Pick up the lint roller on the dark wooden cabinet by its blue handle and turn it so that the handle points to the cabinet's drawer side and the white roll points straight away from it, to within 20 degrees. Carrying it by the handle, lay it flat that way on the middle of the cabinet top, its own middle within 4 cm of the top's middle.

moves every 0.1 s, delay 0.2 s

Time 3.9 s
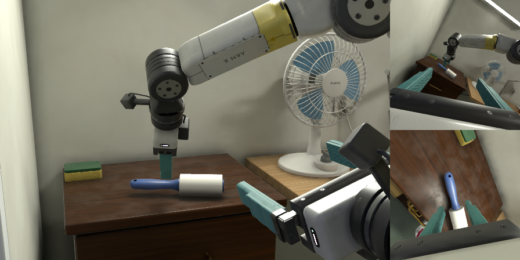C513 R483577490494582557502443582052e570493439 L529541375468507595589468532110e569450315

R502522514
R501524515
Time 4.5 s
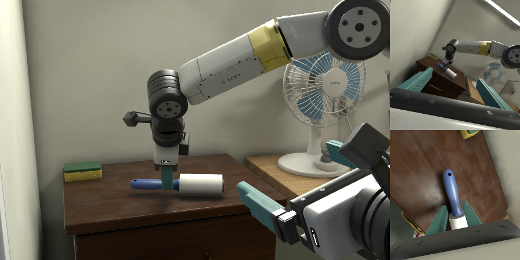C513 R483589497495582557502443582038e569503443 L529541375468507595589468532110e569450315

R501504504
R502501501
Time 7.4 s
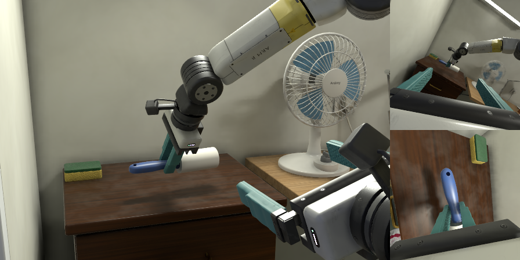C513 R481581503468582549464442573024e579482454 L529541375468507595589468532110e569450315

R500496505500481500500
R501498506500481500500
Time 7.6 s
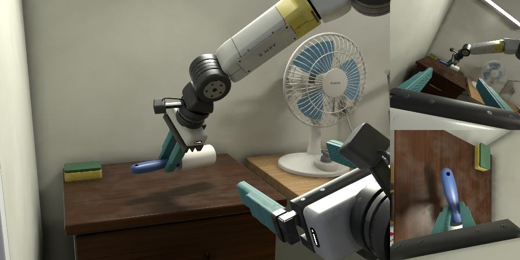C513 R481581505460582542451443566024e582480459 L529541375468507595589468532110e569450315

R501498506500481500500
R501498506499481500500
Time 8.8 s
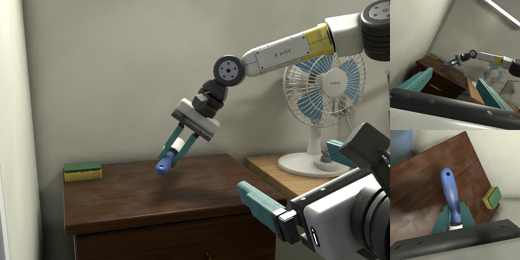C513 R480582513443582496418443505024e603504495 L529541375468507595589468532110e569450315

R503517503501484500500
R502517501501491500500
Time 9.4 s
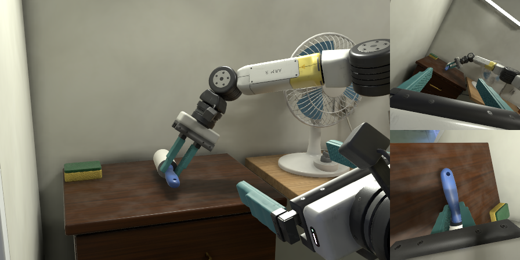C513 R481592515446582480420443481024e598522493 L529541375468507595589468532110e569450315

hold
hold
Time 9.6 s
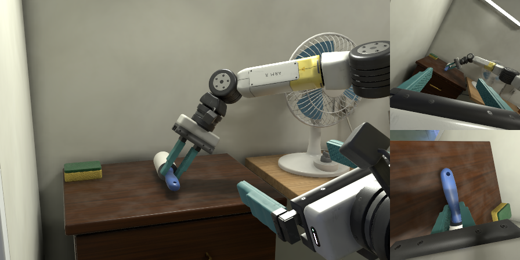C513 R481593515446582480420443481024e597523493 L529541375468507595589468532110e569450315

R502500500500500500512
hold
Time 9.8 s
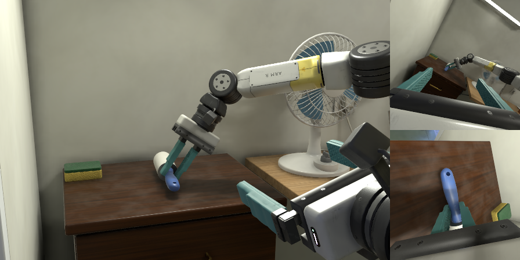C513 R481593515446582480420443481024e598522493 L529541375468507595589468532110e569450315

hold
R501500499
hold
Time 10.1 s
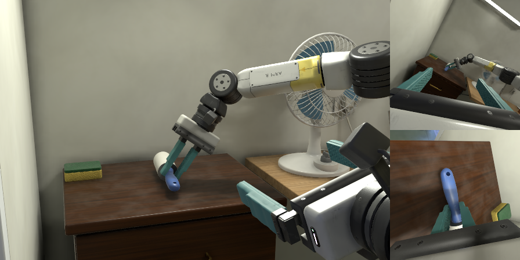C513 R481593515446582480420442481024e598523493 L529541375468507595589468532110e569450315

R501499499
R503498500
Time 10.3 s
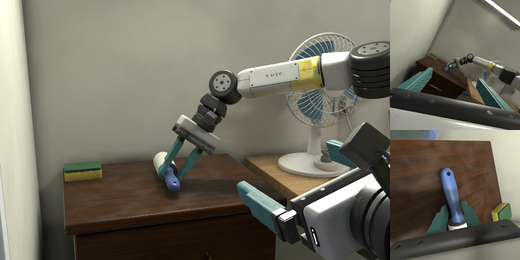C513 R481593515446582480420443481036e598523493 L529541375468507595589468532110e569450315

R507492501
R512484502500500500540
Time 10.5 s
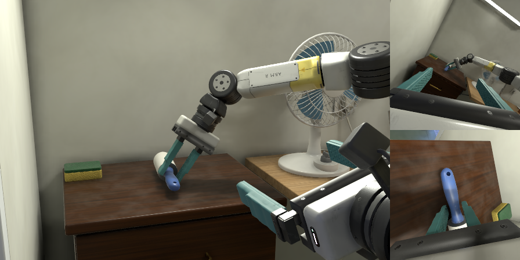C513 R481593515446582480420443481036e598523493 L529541375468507595589468532110e569450315

R518475503500500500540e519478514
R525470502499500500540e525472516
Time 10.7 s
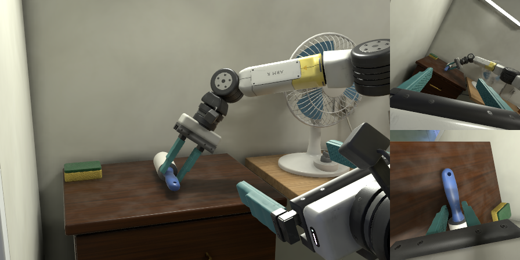C513 R483591516446582480420443481036e599521494 L529541375468507595589468532110e569450315

R529468501499499500540
R530469499500499500540
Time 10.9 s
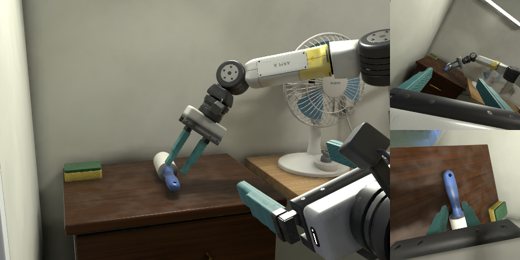C513 R487586516446582481420443481036e604516498 L529541375468507595589468532110e569450315

R529472497500500500540
R527475495500500500534
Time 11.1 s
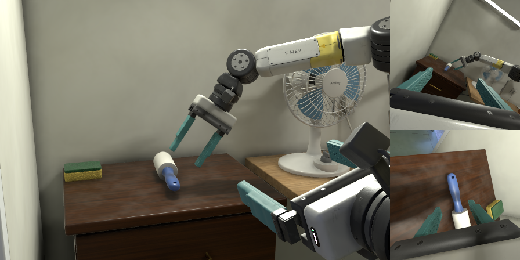C513 R493579517446582480420443481076e611509502 L529541375468507595589468532110e569450315

R523481495
R518486496
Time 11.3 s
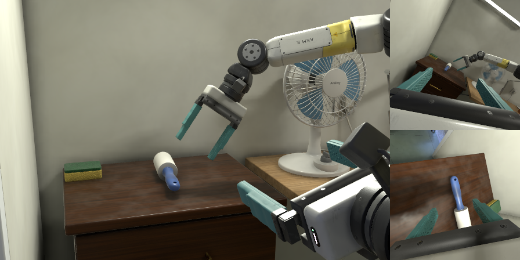C513 R499573516446582481420443481099e618503505 L529541375468507595589468532110e569450315

R510492497
hold
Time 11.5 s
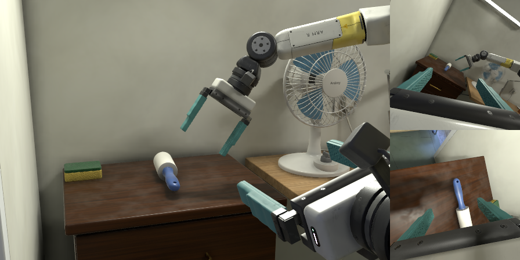C513 R503570516446582481420443481110e624498507 L529541375468507595589468532110e569450315

R501499499
hold
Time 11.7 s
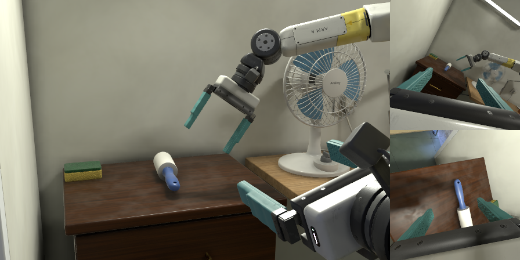C513 R505568515446582480420443481110e626496507 L529541375468507595589468532110e569450315

hold
hold
R500499499
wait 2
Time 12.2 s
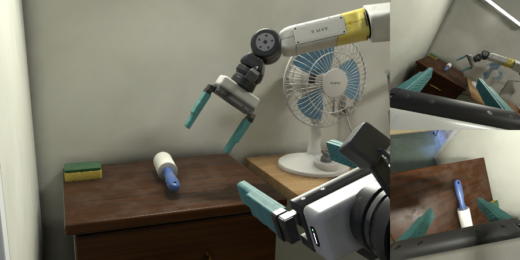C513 R505568515446582480420443481110e626496507 L529541375468507595589468532110e569450315

hold
hold
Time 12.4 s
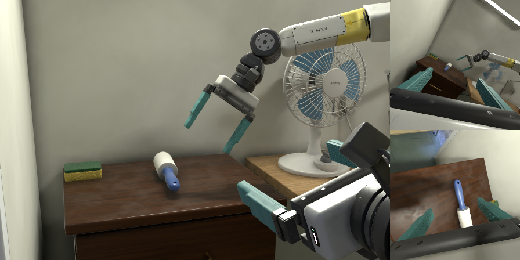C513 R505568515446582480420443481110e626496507 L529541375468507595589468532110e569450315

hold
hold
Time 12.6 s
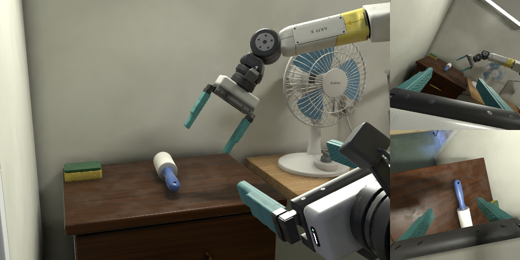C513 R505568515446582480420443481110e626496507 L529541375468507595589468532110e569450315

hold
hold
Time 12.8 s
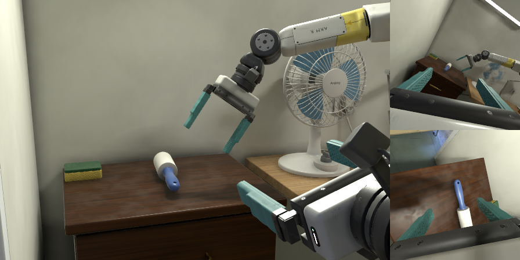C513 R505568515446582480420443481110e626496507 L529541375468507595589468532110e569450315

hold
hold
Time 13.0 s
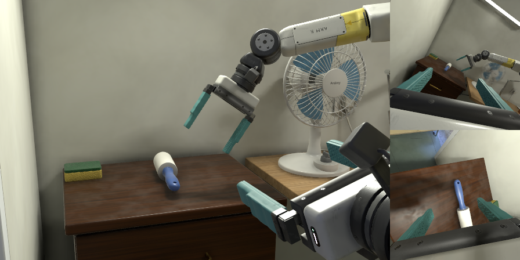C513 R505568515446582480420443481110e626496507 L529541375468507595589468532110e569450315

done
